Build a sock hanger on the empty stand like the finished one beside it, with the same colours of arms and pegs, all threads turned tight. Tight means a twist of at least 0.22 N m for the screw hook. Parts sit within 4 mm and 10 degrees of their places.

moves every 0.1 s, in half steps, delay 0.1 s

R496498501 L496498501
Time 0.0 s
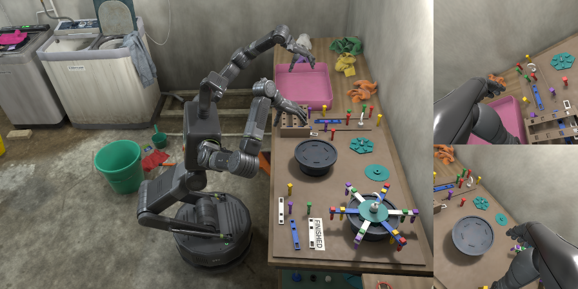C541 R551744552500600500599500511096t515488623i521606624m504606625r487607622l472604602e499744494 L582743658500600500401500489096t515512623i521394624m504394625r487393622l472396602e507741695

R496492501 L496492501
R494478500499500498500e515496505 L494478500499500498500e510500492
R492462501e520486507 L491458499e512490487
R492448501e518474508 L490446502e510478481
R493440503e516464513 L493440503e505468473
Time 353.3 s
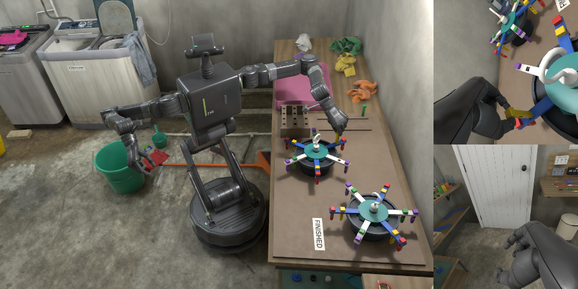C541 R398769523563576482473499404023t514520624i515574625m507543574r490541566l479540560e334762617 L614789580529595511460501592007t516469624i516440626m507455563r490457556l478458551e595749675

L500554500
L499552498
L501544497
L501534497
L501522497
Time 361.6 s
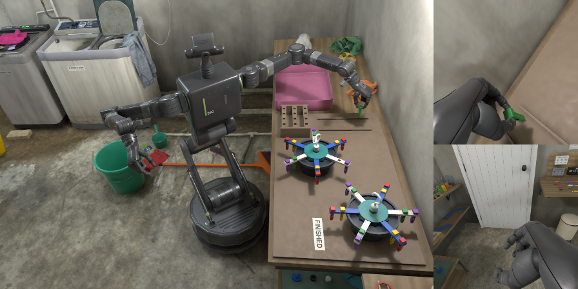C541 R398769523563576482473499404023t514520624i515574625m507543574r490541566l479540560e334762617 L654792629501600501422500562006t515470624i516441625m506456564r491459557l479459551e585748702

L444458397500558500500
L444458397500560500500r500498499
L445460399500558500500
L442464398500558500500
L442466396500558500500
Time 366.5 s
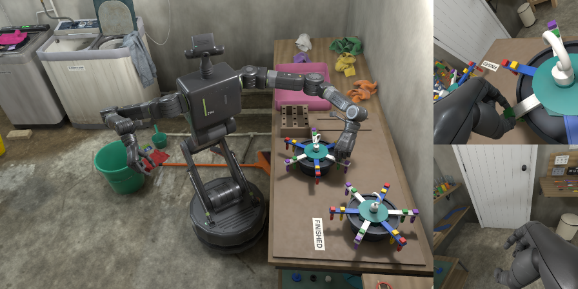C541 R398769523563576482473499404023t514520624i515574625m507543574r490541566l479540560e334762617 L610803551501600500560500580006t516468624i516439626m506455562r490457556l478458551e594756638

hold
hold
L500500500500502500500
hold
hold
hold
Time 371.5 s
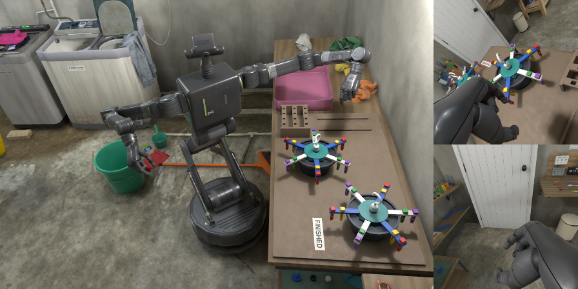C541 R398769523563576482473499404023t514520624i515574625m507543574r490541566l479540560e334762617 L629770619500600500561500579029t515483625i515423625m506456574r490459566l479461560e593747682

hold
hold
hold
hold
hold
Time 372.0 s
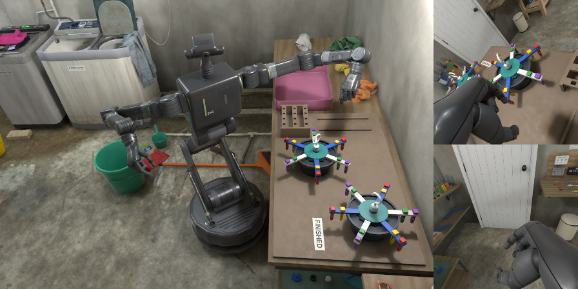C541 R398769523563576482473499404023t514520624i515574625m507543574r490541566l479540560e334762617 L629770619500600500561500579029t515483625i515423625m506456574r490459566l479461560e593747682

hold
hold
hold
hold
hold
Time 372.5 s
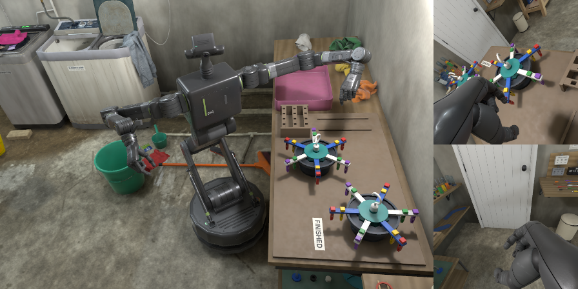C541 R398769523563576482473499404023t514520624i515574625m507543574r490541566l479540560e334762617 L629770619500600500561500579029t515483625i515423625m506456574r490459566l479461560e593747682

done
